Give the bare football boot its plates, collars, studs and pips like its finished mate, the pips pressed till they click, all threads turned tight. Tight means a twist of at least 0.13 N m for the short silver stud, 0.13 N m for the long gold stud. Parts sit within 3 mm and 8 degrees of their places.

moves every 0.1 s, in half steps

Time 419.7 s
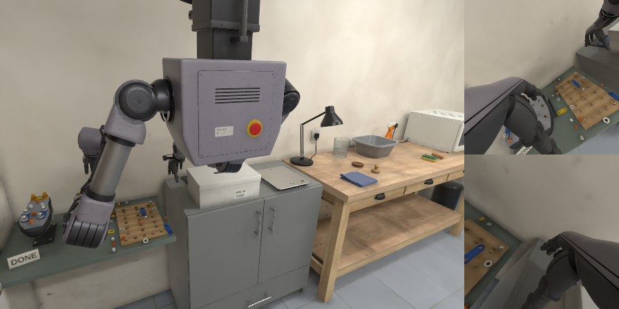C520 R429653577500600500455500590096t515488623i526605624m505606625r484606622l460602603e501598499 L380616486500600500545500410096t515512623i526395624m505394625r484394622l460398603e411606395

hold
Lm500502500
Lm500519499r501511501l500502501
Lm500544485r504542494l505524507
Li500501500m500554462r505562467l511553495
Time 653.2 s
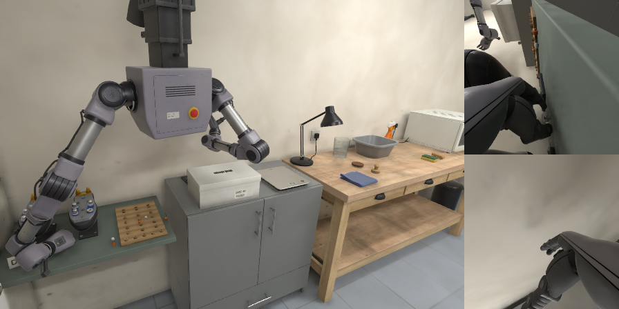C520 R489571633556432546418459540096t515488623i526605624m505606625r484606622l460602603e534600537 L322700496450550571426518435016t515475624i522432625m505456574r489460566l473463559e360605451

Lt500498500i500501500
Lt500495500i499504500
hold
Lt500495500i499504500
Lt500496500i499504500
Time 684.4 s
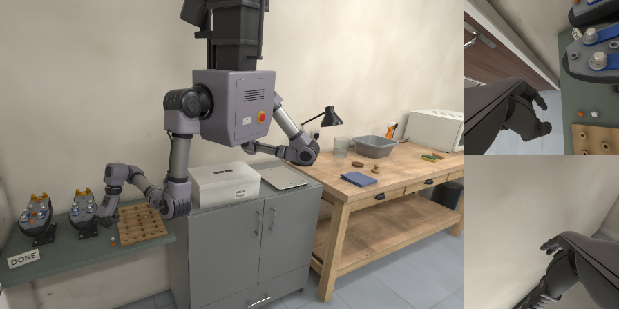C520 R530571625546432557412459522096t515488623i526605624m505606625r484606622l460602603e593600540 L383666486519595523548471583012t515472625i522434626m505456574r489460566l473463559e456622453

L502508499506484504500
hold
L499500498500498500500
hold
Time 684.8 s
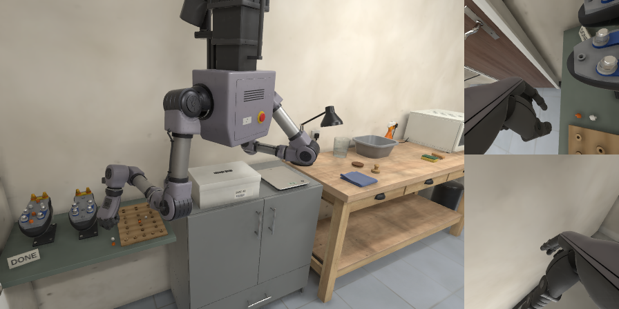C520 R530571625546432557412459522096t515488623i526605624m505606625r484606622l460602603e593600540 L383667486514595528540469586012t515472625i522434626m505456574r489460566l473463559e456622451

L500500500
hold
R500492500e500492500 L500492500e500492500
R500480500e500480500 L500480500e500480500
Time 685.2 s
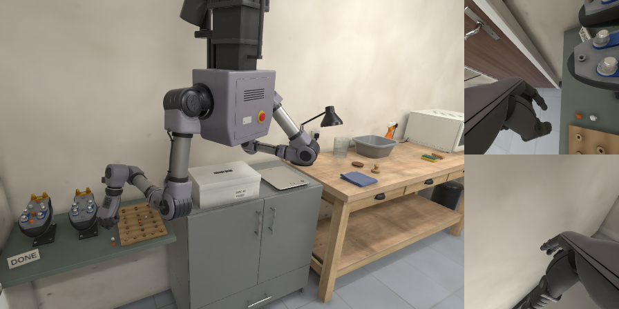C520 R530570625546432557412459522096t515488623i526605624m505606625r484606622l460602603e593599540 L383666486514595528540469586012t515472625i522434626m505456574r489460566l473463559e456621451

R500466500e500466500 L500466500e500466500
R500456500e503458503 L500456500e500460500
R500446500e508452510 L500446500e497458499
R500450500e507454506 L500450500e497458499
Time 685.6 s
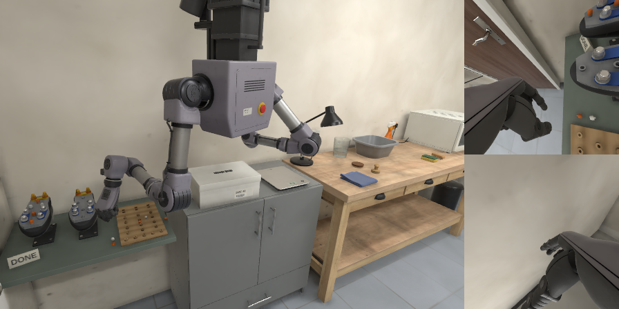C520 R530560625546432557412459522096t515488623i526605624m505606625r484606622l460602603e594591541 L383656486514595528540469586012t515472625i522434626m505456574r489460566l473463559e456614451

R500458500e501458502 L500458500e500458500
R500462500e499460498 L500462500e500460500
R500460500e500460500 L500460500e500460500
R500458500e500458500 L500458500e500458500
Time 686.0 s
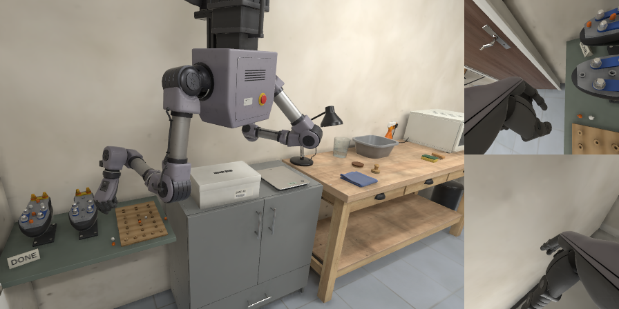C520 R530551625546432557412459522096t515488623i526605624m505606625r484606622l460602603e594582541 L384647486514595528540469586012t515472625i522434626m505456574r489460566l473463559e456605451

R500462500e497460499 L500460500e500458500
R500462500e497460499 L500462500e501458502
R500458500e500458500 L500460500e500458500
R500458500e500458500 L500458500e500458500
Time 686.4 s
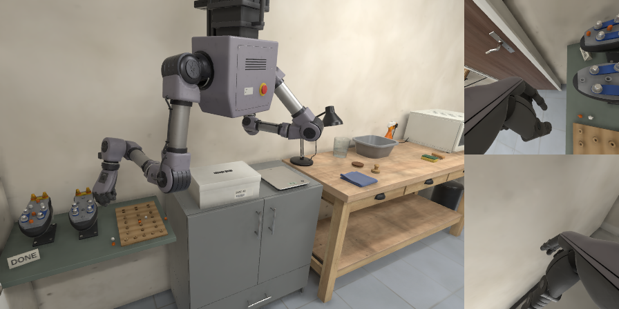C520 R530542625546432557412459522096t515488623i526605624m505606625r484606622l460602603e594573541 L383638486514595528540469586012t515472625i522434626m505456574r489460566l473463559e456596451

R500462500e497460497 L500462500e501458502
R500472500e490466491 L500472500e503460503
R500486500e493480494 L500486500e503476501
hold
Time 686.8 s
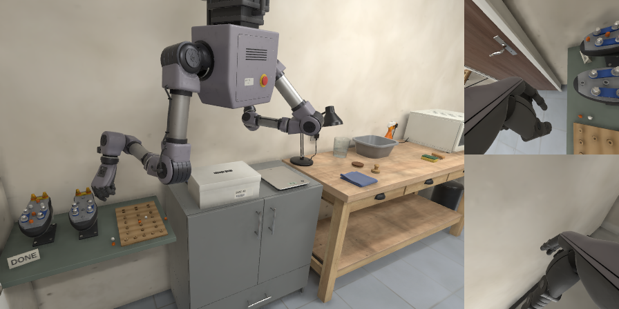C520 R530538625546432557411459522096t515488623i526605624m505606625r484606622l460602603e593566539 L383633486514595528540469586012t515472625i522434626m505456574r489460566l473463559e456588451

hold
hold
hold
hold
B503504494
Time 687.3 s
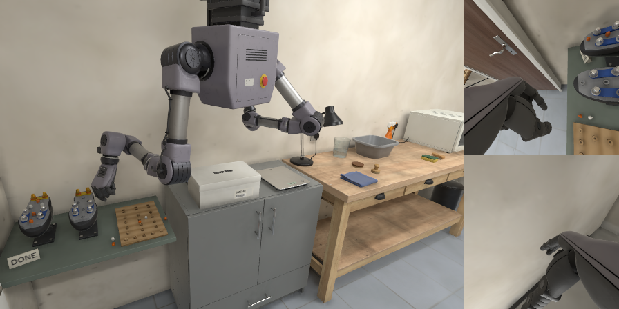C520 R530537625546432557412459522096t515488623i526605624m505606625r484606622l460602603e593566540 L383633486514595528540469586012t515472625i522434626m505456574r489460566l473463559e456588451

B508513481
B516524465
B523534450
B528540439
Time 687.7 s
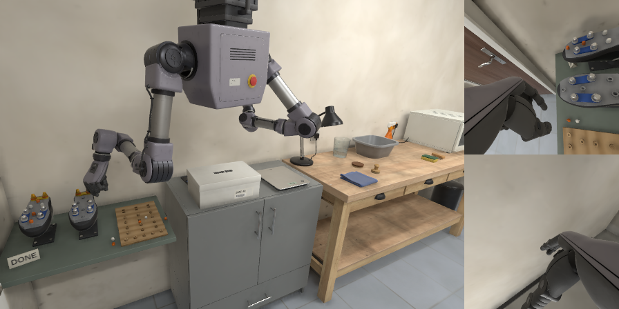C520 R531537618552432551415459532096t515488623i526605624m505606625r484606622l460602603e586566529 L369633497517595526550469581012t515472625i522434626m505456574r489460566l473463559e441588454

B531544433
B533546431
B532545432
B528540439
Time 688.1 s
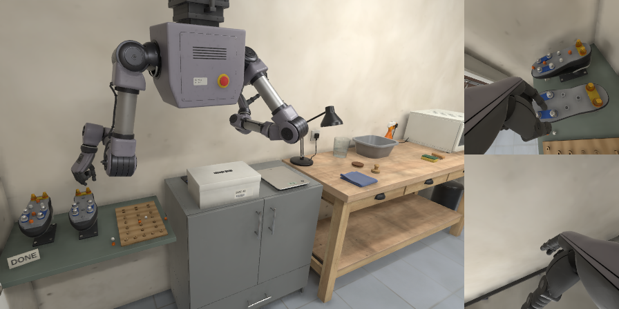C520 R529538606561432540423459549096t515488623i526605624m505606625r484606622l460602603e566566507 L346633520522595522565469569012t515472625i522434626m505456574r489460566l473463559e409588463

B522532451
B516522466
B508511482
hold
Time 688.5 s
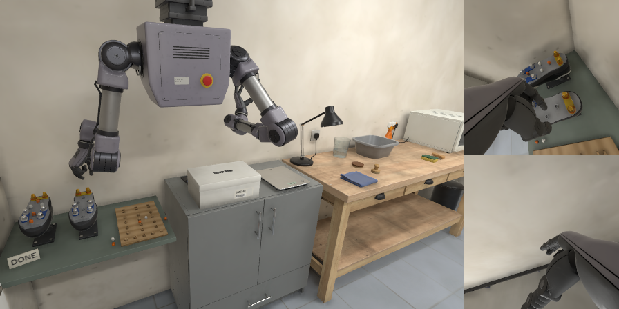C520 R528537601565432534428459556096t515488623i526605624m505606625r484606622l460602603e553566498 L339633532524595520571469563012t515472625i522434626m505456574r489460566l473463559e392588471

hold
hold
hold
hold
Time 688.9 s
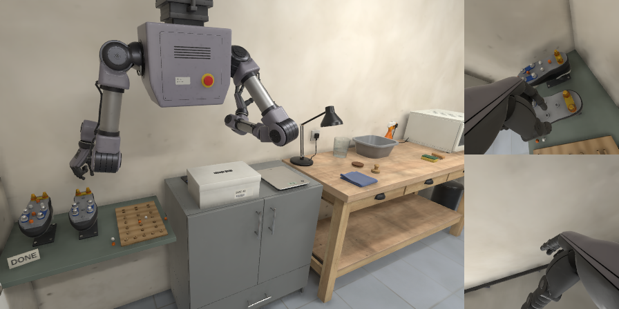C520 R529537601565432534427459555096t515488623i526605624m505606625r484606622l460602603e553566498 L340633531524595520571469564012t515472625i522434626m505456574r489460566l473463559e393588471

L507496487499486501500
L516496470496470501500
L523506455493456504500
L527518445490444507500
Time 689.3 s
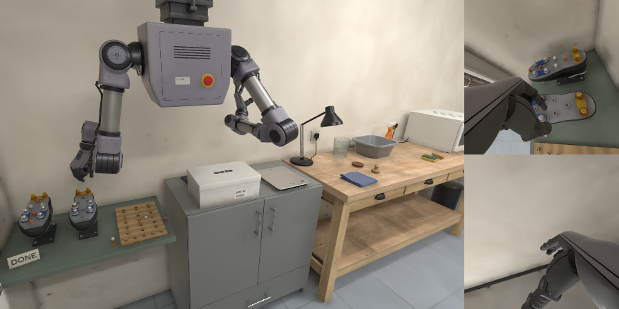C520 R529537601565432534428459555096t515488623i526605624m505606625r484606622l460602603e553566498 L343634524516596521554473580012t515472625i522434626m505456574r489460566l473463559e395588468

L535532435486438508500
L536542431483440508500
L536550428479446510500
L536556425474450508500
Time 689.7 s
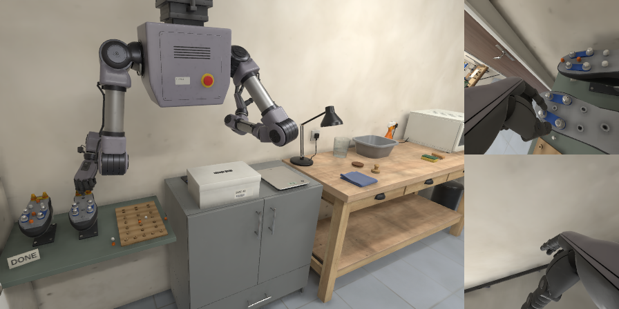C520 R529537601565432534428459555096t515488623i526605624m505606625r484606622l460602603e553566498 L350644509502599512516488598012t515472625i522434626m505456574r489460566l473463559e402588464

L532550438476462504500
L522538456480478503500
L513530476489490500500
L507526493496496499500
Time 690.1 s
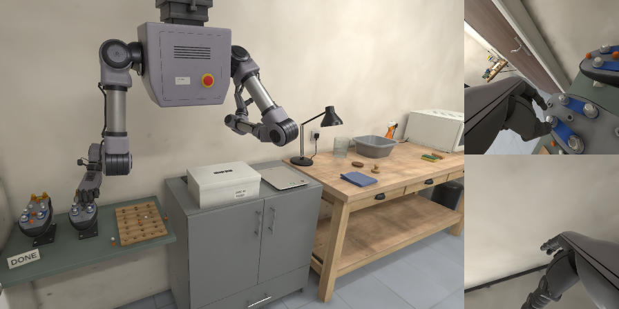C520 R529537601565432534428459555096t515488623i526605624m505606625r484606622l460602603e553566498 L354652500500600500501500600012t515472625i522434626m505456574r489460566l473463559e405588464

L500522500
L499520501
L500514500
L499508501
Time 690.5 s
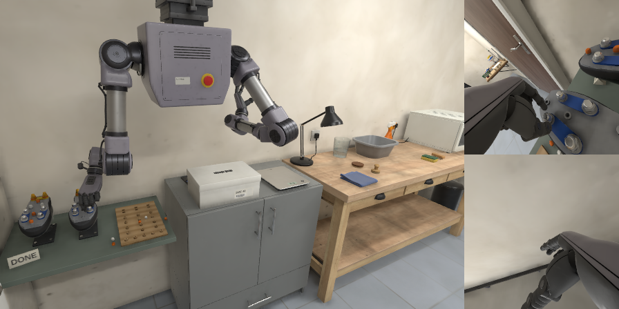C520 R529537601565432534428459555096t515488623i526605624m505606625r484606622l460602603e553566498 L354655500500600500501500600012t515472625i522434626m505456574r489460566l473463559e405588465

hold
hold
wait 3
Lt500495500i499505500
L501500501t500494500i499507500
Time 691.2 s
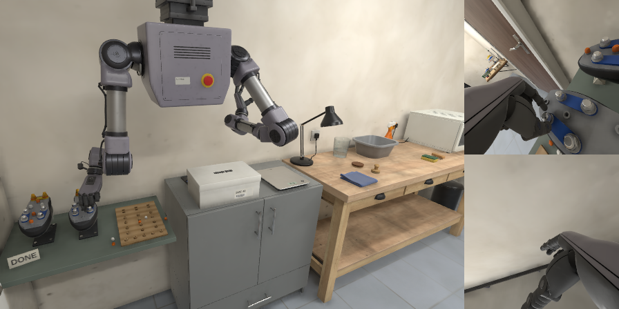C520 R529537601565432534428459555096t515488623i526605624m505606625r484606622l460602603e553566498 L354656500500600500501500600008t515470625i522437626m505456574r489460566l473463559e404588466

Lt500494500i499507500
L501500499500502500500t500499499i499507499
Lt501496498i500505498
L500500500500506500500t501490497i499509496m500500498r500500498l500500499
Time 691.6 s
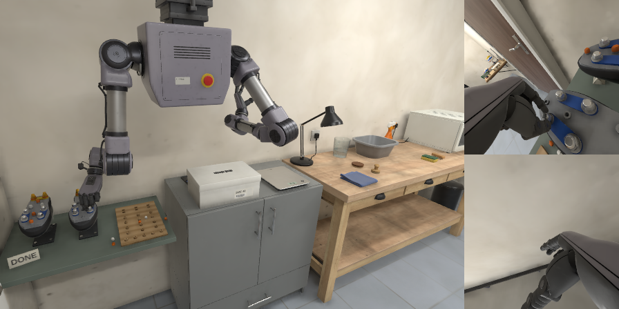C520 R529537601565432534428459555096t515488623i526605624m505606625r484606622l460602603e553566498 L354656500500600500502500600005t515468624i521442626m505456574r489460566l473463559e405588465

L500500500500530500500t502483495i499513495m500500497r500500497l500500497
L500500500500556500500i499514494m500500497r500500497
L500500497500580500500m500500497r500500497l500500498
L499500496500596500500m500500497r500500497l500500498
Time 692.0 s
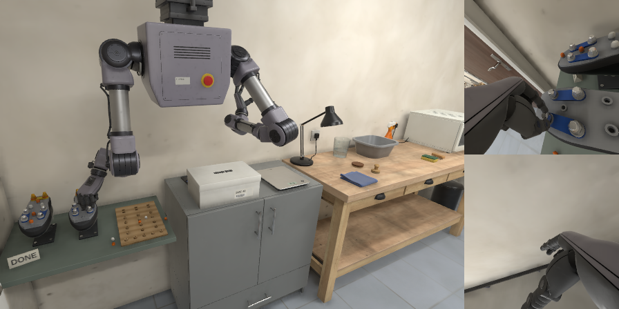C520 R529537601565432534428459555096t515488623i526605624m505606625r484606622l460602603e553566498 L354656500501600500538500593002t514467624i521442625m505456570r489460562l473463556e412587462

L499500496501606501500i499514495m500500497r500500497l500500498
L497500497501608501500m500500497r500500497l500500498
L497500497501604501500
L497500497501606501500m500500497r500499497l500499498
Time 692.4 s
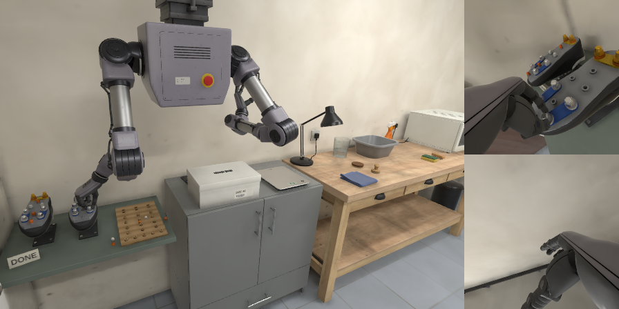C520 R529537601565432534428459555096t515488623i526605624m505606625r484606622l460602603e553566498 L353656500501600500595499532003t514467624i521442626m505456566r488459559l473462554e421580447

L499500499501608501500
L497500500501608501500
L497500500500604500500m500499498r500499499l500499499
L497500500501606499500
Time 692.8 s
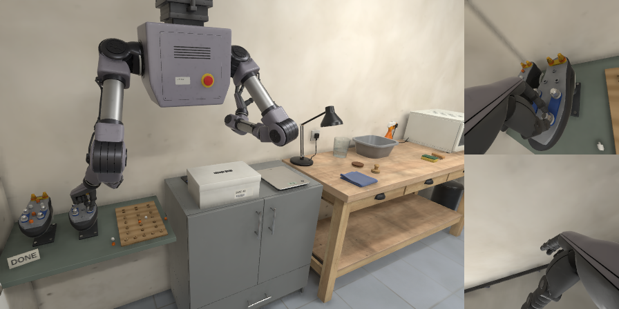C520 R529537601565432534427459555096t515488623i526605624m505606625r484606622l460602603e553566498 L353656500500600499590500456003t514467624i521442626m505456563r488458556l473461552e414570431

L497500500501596499500
L497500500503586500500r500499500l500499499
L499500501501578499500
L497500500500578500500
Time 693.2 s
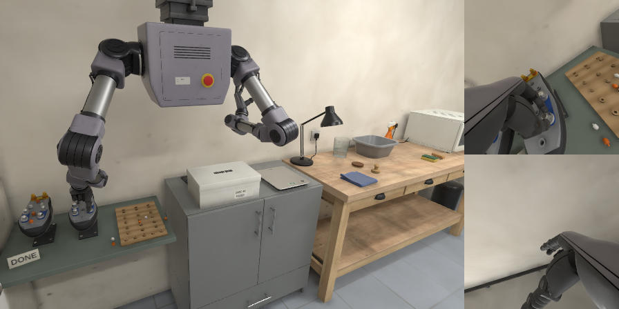C520 R529537601565432534427459555096t515488623i526605624m505606625r484606622l460602603e553566498 L353656501500600500546500411003t514467624i521442626m505455563r488457556l472460551e400563422

L497500500500576500500
L497500500499576499500
L499500501499578499500
L499500501500582497500
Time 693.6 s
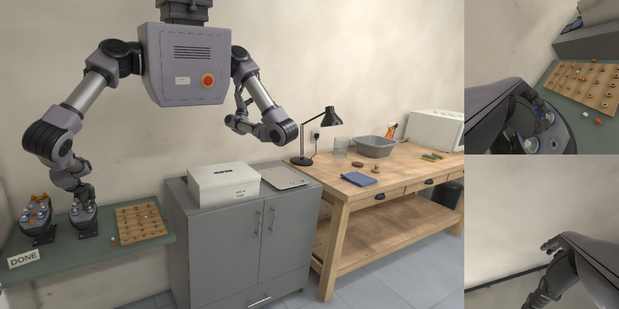C520 R529537601565432534427459555096t515488623i526605624m505606625r484606622l460602603e553566498 L353656501499600500492500400003t515467624i521442626m505455563r488457556l472460551e380556421

L499500501500592497500
L500500503499602499500
L500500503499604499500
L500500503500606497500
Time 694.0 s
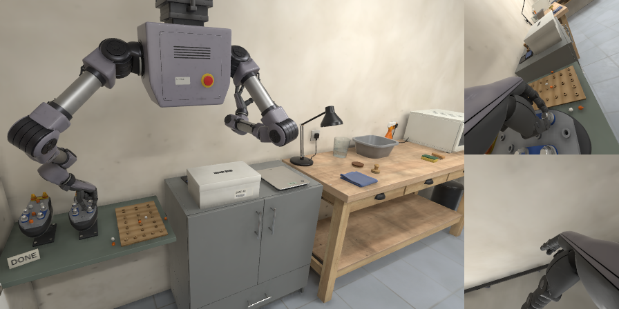C520 R529537601565432534428459555096t515488623i526605624m505606625r484606622l460602603e553566498 L353656501499600500427499431003t514466624i521442626m505455563r488457556l472460551e365556430

L501500501500608497500
L501500501499608499500
L501500501497608500500
L501500501497606500500
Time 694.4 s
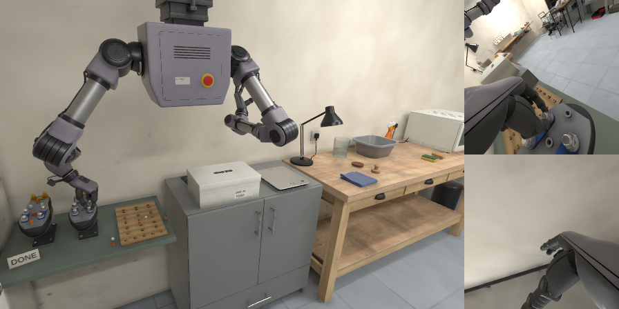C520 R529537601565432534428459555096t515488623i526605624m505606625r484606622l460602603e553566498 L353656501500600501400499502003t514466624i521442626m505455563r488457556l472460551e368570444

L503500500497608500500
L503500500497604500500
L501500501497568500500
L501500501497526500500
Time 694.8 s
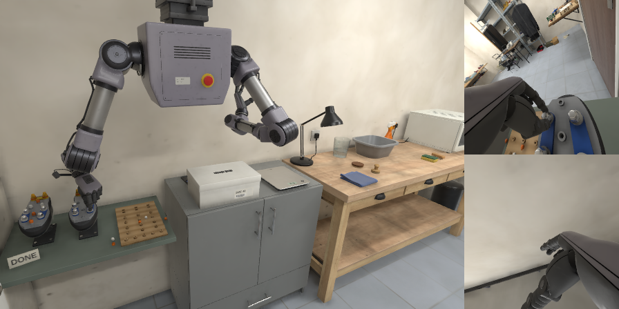C520 R529537601565432534428459555096t515488623i526605624m505606625r484606622l460602603e553566498 L354656501500600501418500558003t514466624i521442626m505455563r488457556l472460551e380582458

hold
hold
Lt502492498i500508497
L501500501500498500500t500499500i500501500
L501500501500486500500t500501500i500499500
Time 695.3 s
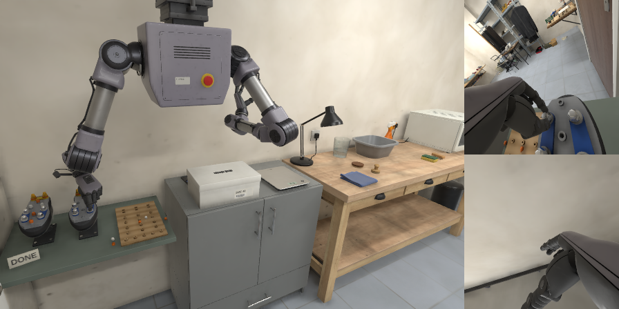C520 R529537601565432534428459555096t515488623i526605624m505606625r484606622l460602603e553566498 L354656501500600500418500558004t514467624i521441626m505455563r488457556l472460551e381582459

L499500501500468500500
L499500501500438500500t500501500i500499500
L497500500501408501500
L497500500503394500500t500504500i500496500
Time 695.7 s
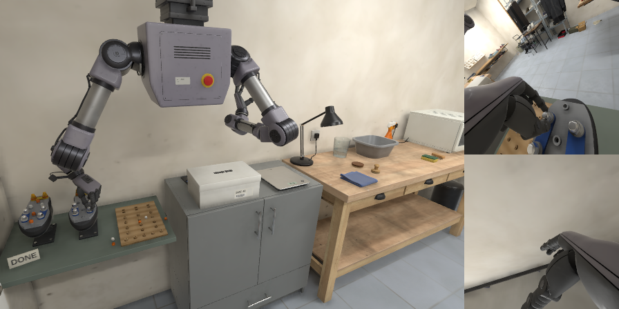C520 R529537601565432534427459555096t515488623i526605624m505606625r484606622l460602603e553566498 L354656501499600500402499518007t514469625i522439626m505455563r488457556l472460551e373576450

L497500500501392499500t501505499i501495499m500501505r500502504l500501504
L496498501501390499500m500502507r500501505l501502505
L496498499503392500500t501501500i500498500m500502507r500501505l501502506
L497500497503392500500m500500506r500501505l500501504
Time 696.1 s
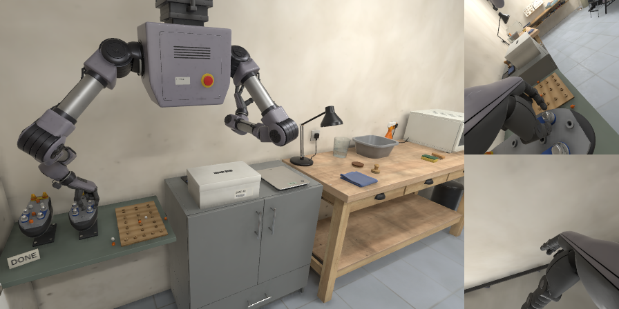C520 R529537601565432534427459555096t515488623i526605624m505606625r484606622l460602603e553566498 L353656502499600499418499443013t515473624i522434625m505457569r488458561l473462556e365561434

L499500496503390500500i500501500m500499504r500501504l500500503
L497500497503398500500m500499503r500501503
L500500497501406501500r500501502l500500501
L500500497501412501500
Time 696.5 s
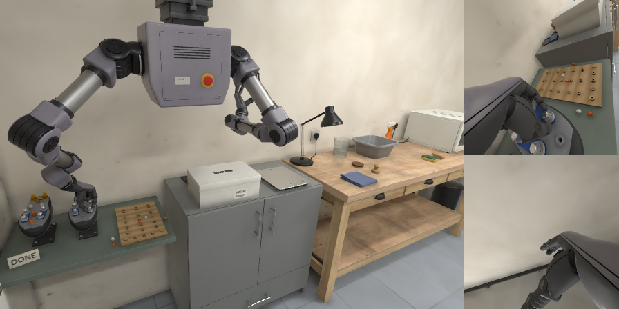C520 R528537601565432534428459555096t515488623i526605624m505606625r484606622l460602603e553566498 L352656501500600499479499402012t515473624i522435626m505457574r489460565l473462559e372555424

L503500497501416501500
L501500499501420501500
L501500499500422503500
L501500499501422504500
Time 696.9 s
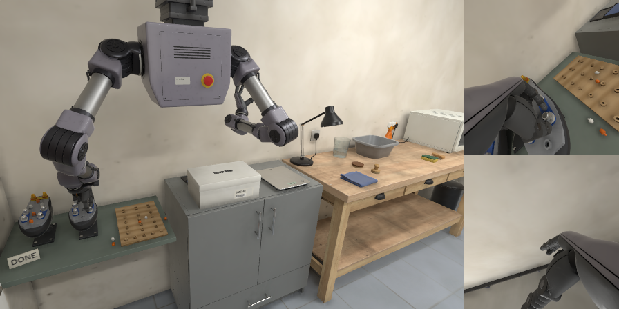C520 R529537601565432534428459555096t515488623i526605624m505606625r484606622l460602603e553566498 L352656501502600499530499405012t515473624i522435626m505457574r489460566l473462559e393561421

L501502499500420503500
L504502499500412503500
L501500499500402503500
L501500499500394503500
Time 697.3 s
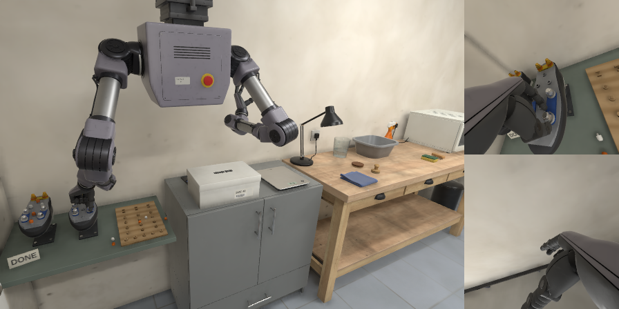C520 R529537601565432534428459555096t515488623i526605624m505606625r484606622l460602603e553566498 L353656500501600500586499449012t515473624i522435626m505457574r489460566l473462559e410568427

L501500499499394501500
L503500500499392501500
L503500500499390501500
L503500500499392501500
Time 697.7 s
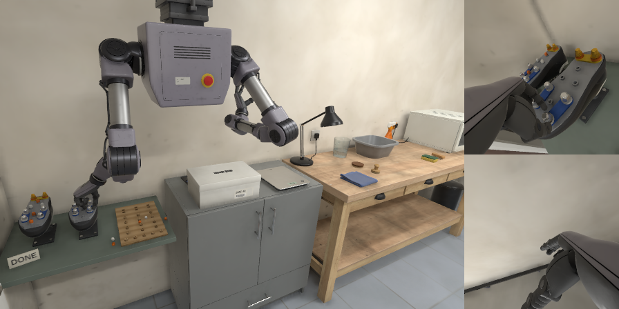C520 R529537601565432534428459555096t515488623i526605624m505606625r484606622l460602603e553566498 L353656500500600501597500525012t515473624i522435626m505457574r489460566l473462559e421578443

L503500500499390499500
L504500501499392499500
L504500501499392499500
L503500503497394497500
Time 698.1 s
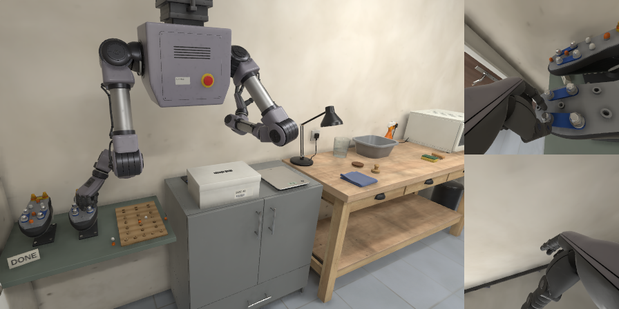C520 R529537601565432534427459555096t515488623i526605624m505606625r484606622l460602603e553566498 L354656500499600502549499587012t515473624i522435626m505457574r489460566l473462559e415586459

L503500503497396497500
L500498503497430497500
L500498500497472497500
hold
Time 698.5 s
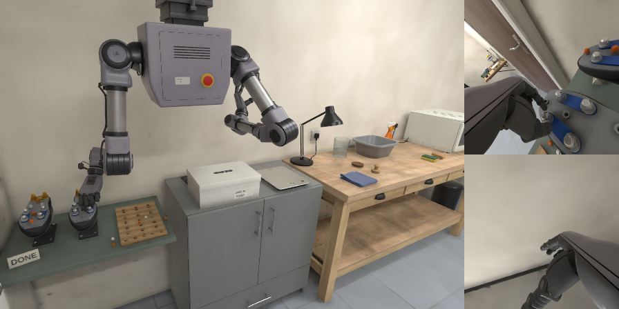C520 R528537601565432534427459555096t515488623i526605624m505606625r484606622l460602603e553566498 L354656500499600500501500600012t515473624i522435626m505457574r489460566l473462559e405588466

hold
hold
Lt500497500i500503500
L500502500t500495500i500505500
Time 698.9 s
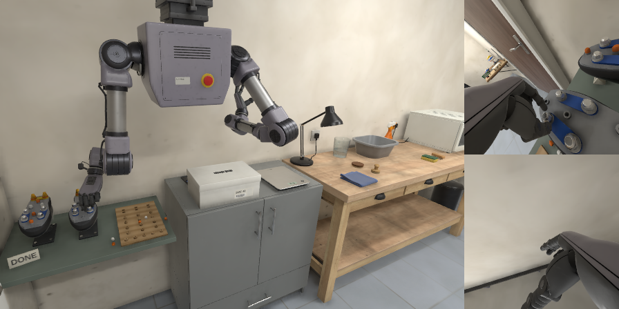C520 R529537601565432534428459555096t515488623i526605624m505606625r484606622l460602603e553566498 L354656500500600500501500600010t515471624i522436626m505457574r489460566l473462559e405588466

hold
Lt500496500i500505500
L500500500500502500500t500501500i499505500
L501500499500506500500t500499500i500502500
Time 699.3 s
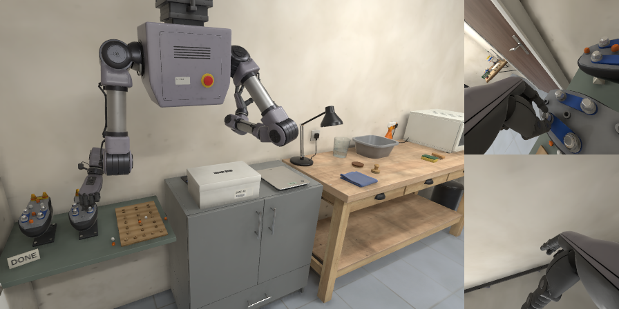C520 R529537601565432534428459555096t515488623i526605624m505606625r484606622l460602603e553566498 L354656500500600500502500600006t515469625i521441626m505457574r489460566l473462559e405588466

L501500499500528500500t501494498i500505498m500500499r500500499
L500500500500556500500t501487497i499509496m500500497r500500497l500500498
L500502497500582500500t502484495i499513494
L497500497500596500500t501486496m500500497r500500497l500500497
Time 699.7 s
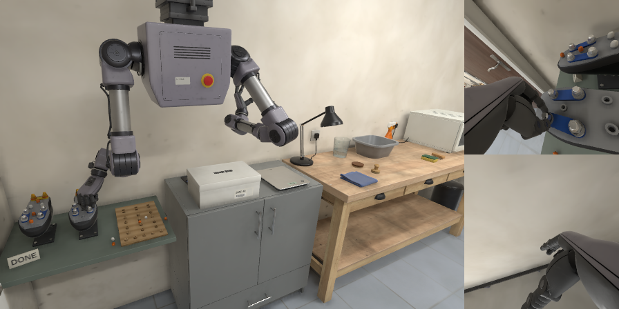C520 R529537601565432534428459555096t515488623i526605624m505606625r484606622l460602603e553566498 L354656500501600500546500589003t515467624i521442625m505456571r489460563l473462557e412587462

L497500497501604501500i499513495m500500497r500500497
L497500497501608501500m500500497r500500497l500500498
L497500497501606501500m500500497r500500497l500500498
L499500499501606501500
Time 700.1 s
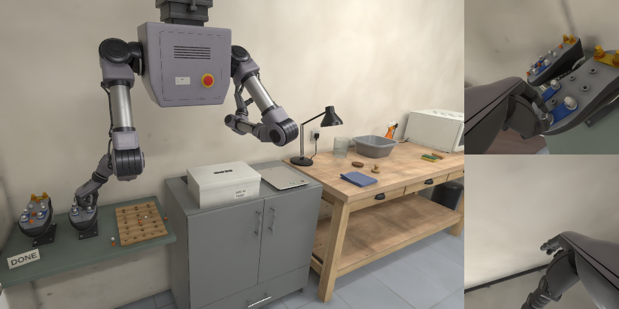C520 R529537601565432534428459555096t515488623i526605624m505606625r484606622l460602603e553566498 L353656500500600500595500532003t514467624i521442625m505456567r489460559l473462555e421580447

L499500499501608501500t503486496m500500497r500499497l500499498
L497500500500608500500
L497500500501606499500m500500497l500499498
L497500500501604499500m500499498r500499499l500499498
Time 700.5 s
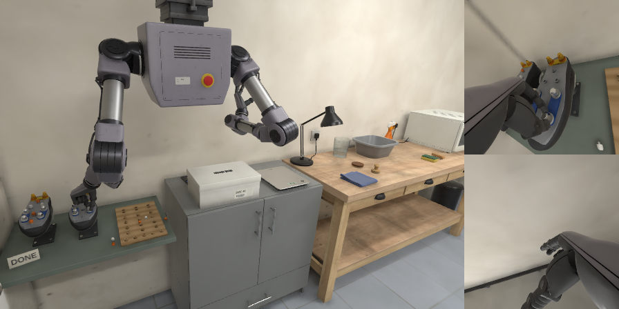C520 R529537601565432534427459555096t515488623i526605624m505606625r484606622l460602603e553566498 L353656500500600499589499455003t514467624i521442625m505456564r488459557l473461552e414571431

L497500500503596500500
L499500501503584500500
L497500500501580499500m500499499r500498499l500499499
L497500500500578500500
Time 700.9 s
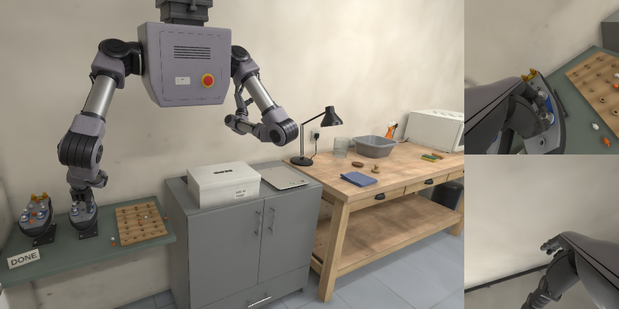C520 R529537601565432534427459555096t515488623i526605624m505606625r484606622l460602603e553566498 L352656500500600500547500412003t515467624i521442625m505455563r488457556l472460551e400563422

L497500500500578500500
L499500501500578500500
L499500501499580499500
L499500501499584499500
